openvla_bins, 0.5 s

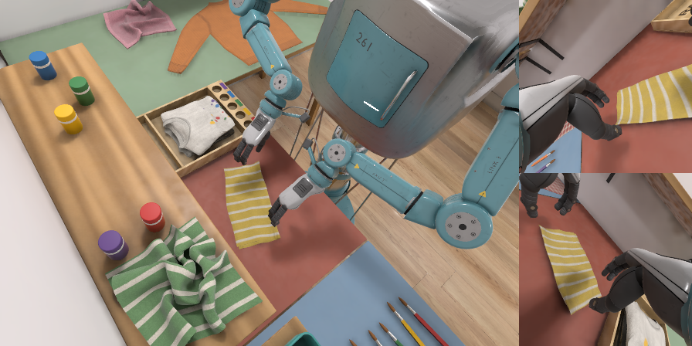R -25 -54 931, -19 57 80, -66 53 -53, 52, tips 15 13 124, 21 80 125, 4 80 125. L 64 103 851, -20 57 80, 72 -46 51, 52, tips 15 -13 124, 21 -80 125, 4 -81 125. Base. Camera 866, 11 -51 -85

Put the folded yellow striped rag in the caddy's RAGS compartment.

118 129 122 133 123 111 138 128 128 128 128 128 128 128 128 128 126 121 128 134 124 111 139 128 128 128 128 128 128 128 128 128 128 128 128
